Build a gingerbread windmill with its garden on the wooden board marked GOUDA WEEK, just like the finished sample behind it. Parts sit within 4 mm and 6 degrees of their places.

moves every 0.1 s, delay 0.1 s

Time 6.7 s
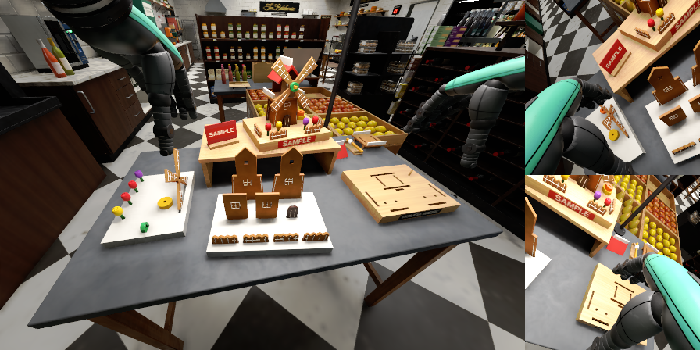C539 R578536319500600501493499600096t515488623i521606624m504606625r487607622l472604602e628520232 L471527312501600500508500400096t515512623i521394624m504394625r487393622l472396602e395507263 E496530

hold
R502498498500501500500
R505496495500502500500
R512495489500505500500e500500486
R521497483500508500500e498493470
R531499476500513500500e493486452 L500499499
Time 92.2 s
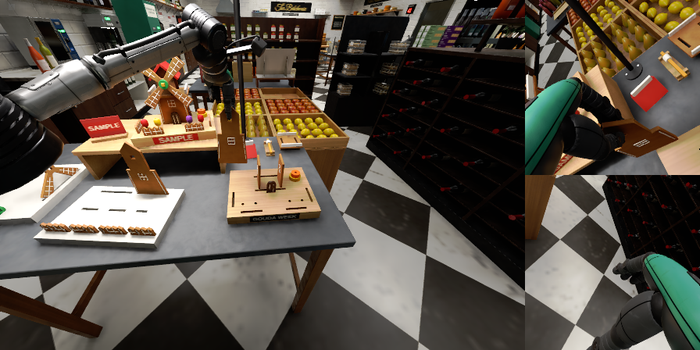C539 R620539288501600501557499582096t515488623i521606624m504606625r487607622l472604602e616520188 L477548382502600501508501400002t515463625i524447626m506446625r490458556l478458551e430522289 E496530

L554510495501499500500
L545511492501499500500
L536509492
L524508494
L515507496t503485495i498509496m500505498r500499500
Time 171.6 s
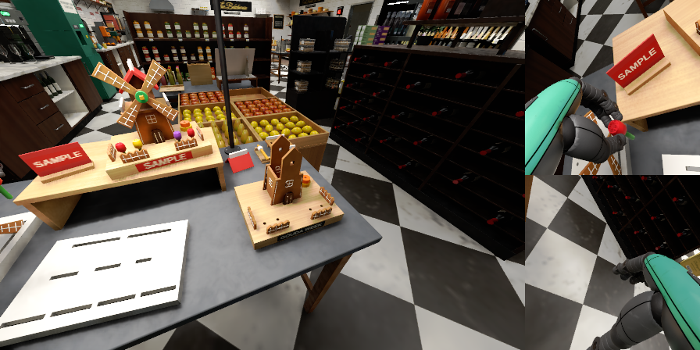C539 R620539288501600501557499582096t515488623i521606624m504606625r487607622l472604602e616520188 L374555315500600503558502419015t515466624i523436626m506437625r490457556l478458551e374535213 E496530

L566502508500520499500
L566504507500520499500
L566505506500520499500
L566505506500519500500
L566505506500519500500e501496528
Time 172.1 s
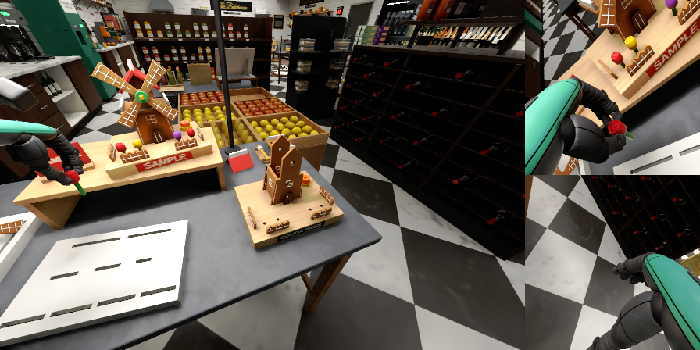C539 R620539288501600501557499582096t515488623i521606624m504606625r487607622l472604602e616520188 L408557319501600503526502403015t515466624i523436626m506437625r490457556l478458551e373534222 E496530

L566506505500518499500e503494531
L565505505501518499500e506493534
L565507504501517499500e509493537
L565507505500517499500
L565509505500516500500
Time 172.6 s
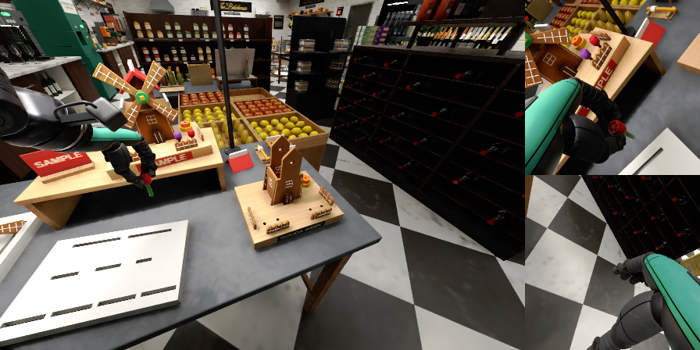C539 R620539288501600501557499582096t515488623i521606624m504606625r487607622l472604602e616520188 L439560322501600503497503400015t515466624i523436626m506437625r490457556l478458551e376532239 E496530

L565510504501515500500
L565511503501514499500t500489497i499506498m500508497
L564513503500514499500e527498543
L563517503500513499500e532499542
L561520503501511499500e536503540
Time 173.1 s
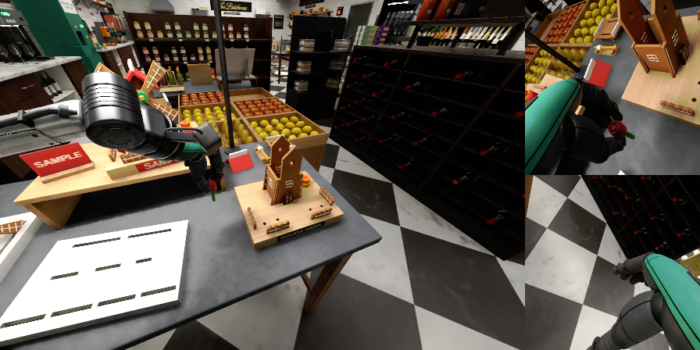C539 R620539288501600501557499582096t515488623i521606624m504606625r487607622l472604602e616520188 L477566324502600502467502406015t515467625i523437625m506438625r490457556l478458551e388530263 E496530

L556524501501507499500e535507535
L548527501501504500500e534509530
L535530501501502500500e527511521
L523530501e518512513
L512525500
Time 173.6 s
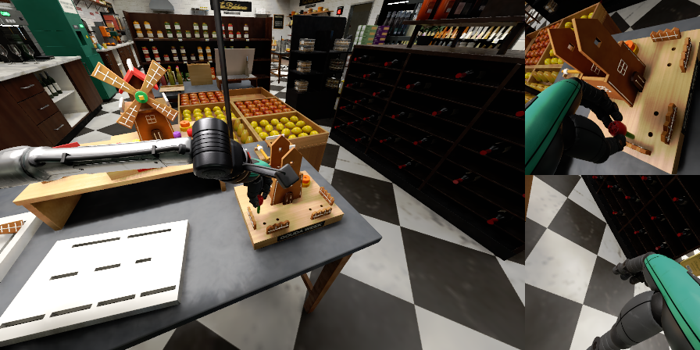C539 R620539288500600501557499582096t515488623i521606624m504606625r487607622l472604602e616520188 L502580324502600502458503409015t515467625i523437625m506438625r490457556l478458551e405533280 E496530

L505519500
L501509500
L500503500
hold
hold
L499501499501500499500
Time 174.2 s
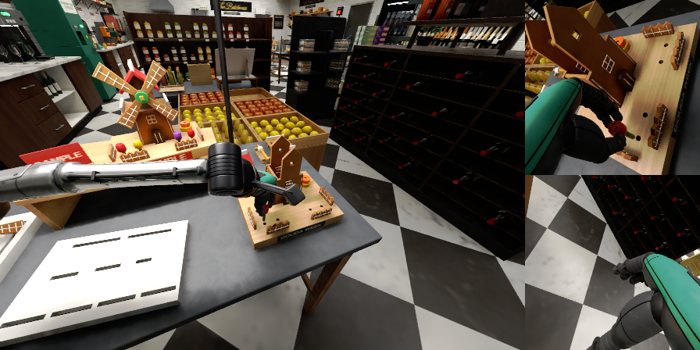C539 R620539288501600501557499582096t515488623i521606624m504606625r487607622l472604602e616520188 L504586325503600503458503409015t515467625i523437625m506438625r490457556l478458551e408537282 E496530

L500502498
L501503497502500498500
L501502497503500498500
L500503498
L500503499
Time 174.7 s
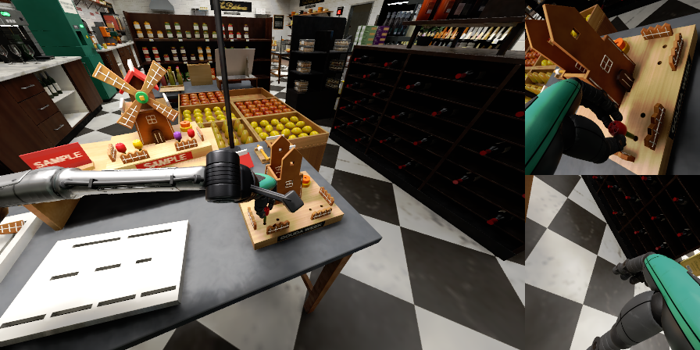C539 R620539288500600501557499582096t515488623i521606624m504606625r487607622l472604602e616520188 L504588324505600506458507409015t515467625i523437625m506438625r490457556l478458551e407539282 E496530

L500504499
L500504500
L500504500i500504499
L500504500
L500504500
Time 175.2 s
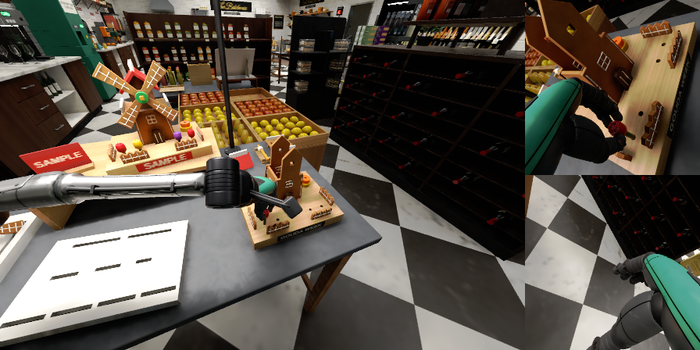C539 R620539288500600501557499582096t515488623i521606624m504606625r487607622l472604602e616520188 L504590324505600506458508409015t515467625i524437625m506438625r490457556l478458551e407540281 E496530

L500505500
L500505500
L500504499
L500504499
L500505500
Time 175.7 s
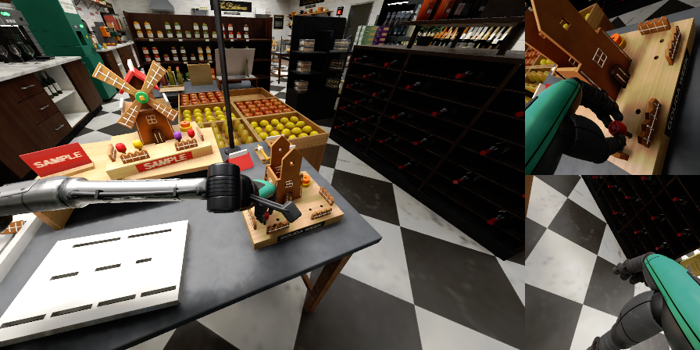C539 R620539288500600501557499582096t515488623i521606624m504606625r487607622l472604602e616520188 L504592324505600506458508409015t515467625i524437625m506438625r490457556l478458551e407541281 E496530

L500504500
L500500500
hold
hold
hold
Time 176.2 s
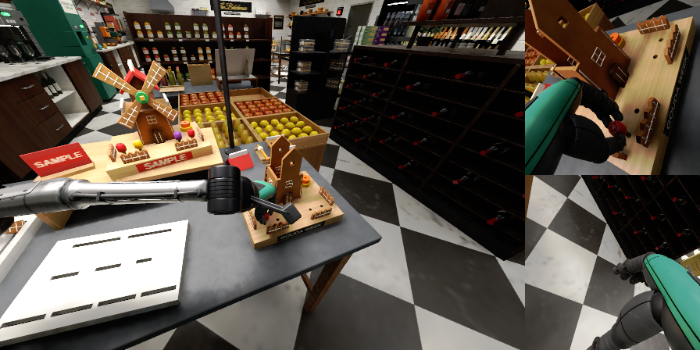C539 R620539288500600501557499582096t515488623i521606624m504606625r487607622l472604602e616520188 L504593324505600506458508409015t515467625i524437625m506438625r490457556l478458551e407542282 E496530

hold
hold
Lt500489497
L499500500t500495499i500502500m500503499
Lt500501500i500499500m500499500
Lt500501500
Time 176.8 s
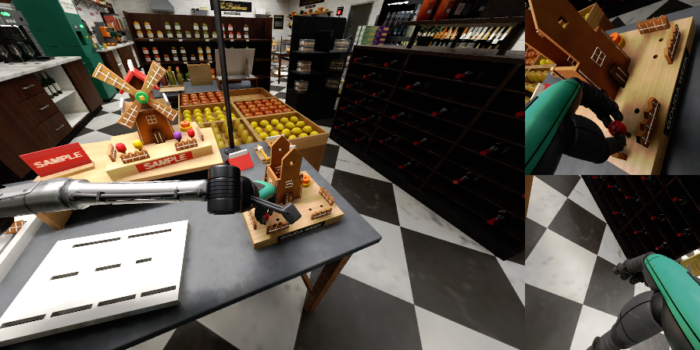C539 R620539288500600501557499582096t515488623i521606624m504606625r487607622l472604602e616520188 L504593324505600506458508409015t515467625i524437625m506438625r490457556l478458551e407542281 E496530

Lt500501500i500498500m500498500
Lt500502500i500497500m500498500
Lt500504500i500496500m500496500
Lt500507500i500494500m500495500r500502504l500501502
Lt500505499i500497500r500501503l501502506
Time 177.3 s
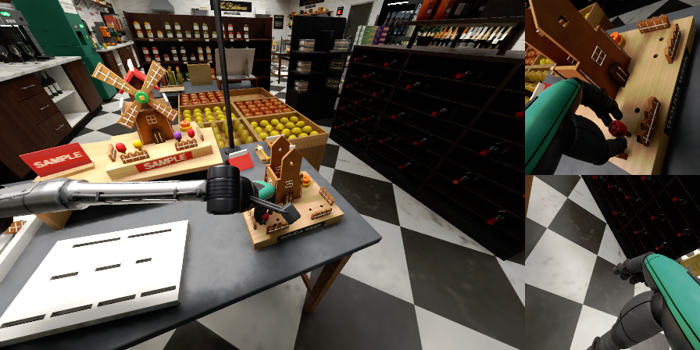C539 R620539288500600501557499582096t515488623i521606624m504606625r487607622l472604602e616520188 L504593324505600506459508409022t515471625i524433625m506435625r490457556l478458551e407542281 E496530

Lr500502506l500501504
Lr500501504
Lr500500504l500500502
Lr500500502
Lr500500502
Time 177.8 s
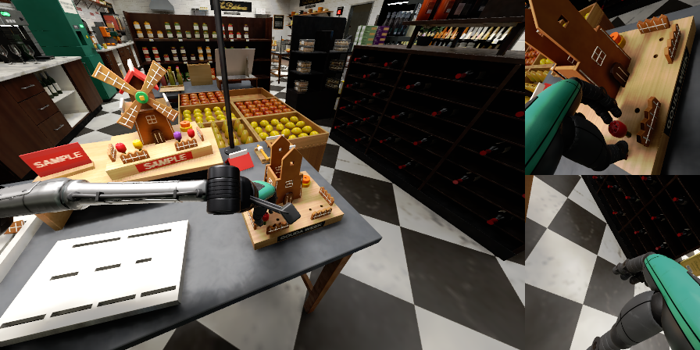C539 R620539288500600501557499582096t515488623i521606624m504606625r487607622l472604602e616520188 L504593324505600506458508409030t515476624i524430625m506431625r490459562l478460556e407542281 E496530

Lr500500502l500500501
Lt500502500i499499500m500498500r500500502l500500501
L500493500t500506500i499495500m500494500r500501501
L499485500i500495500
L493479501l501501501
L484477502
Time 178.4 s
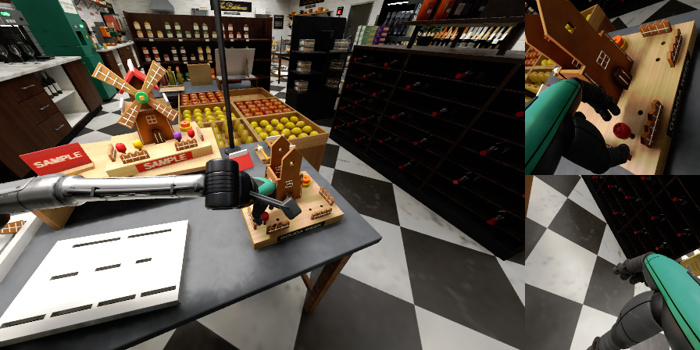C539 R620539288500600501557499582096t515488623i521606624m504606625r487607622l472604602e616520188 L504589324505600506458508409040t515481624i524425625m507425625r490460566l478460559e407540281 E496530

L470476503
L456475503
L446475503e461488463
L442476503e461489457
L440478502
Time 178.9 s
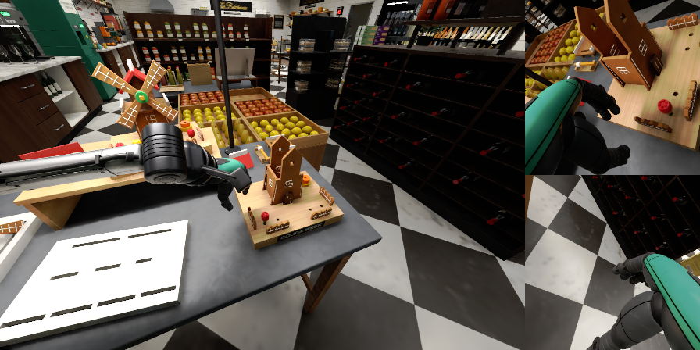C539 R620539288500600501557499582096t515488623i521606624m504606625r487607622l472604602e616520188 L483576325505600507458508409042t515481624i524425625m507425625r490460566l479461559e393535270 E496530

L439480501499499500500
L438483500499498500500
L438484498499497501500
L438486496499497501500
L437488494499497501500
